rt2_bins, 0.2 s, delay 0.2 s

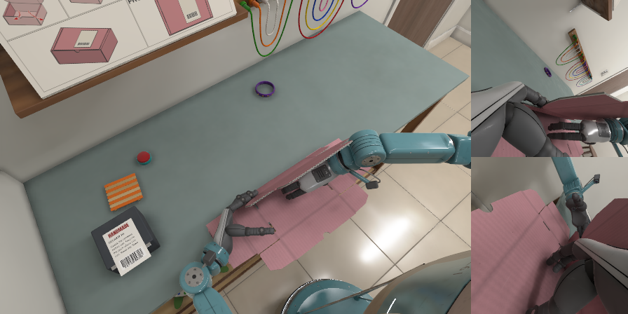R 448 -63 819, 29 -3 -96, 16 99 2, 75, tips 15 3 124, 24 94 126, 4 91 125. L 445 94 880, -29 -95 7, -92 30 24, 96, tips 15 13 123, 21 -101 126, 7 -108 125. Base. Camera 278 277 1547, 43 -29 -86, -58 -81 -2

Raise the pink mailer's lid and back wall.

0 128 128 128 128 128 128 56 128 128 128 128 128 128 128 128 128 151 125 142 131 138 137 0 128 128 128 128 128 128 127 128 128 128 128 128
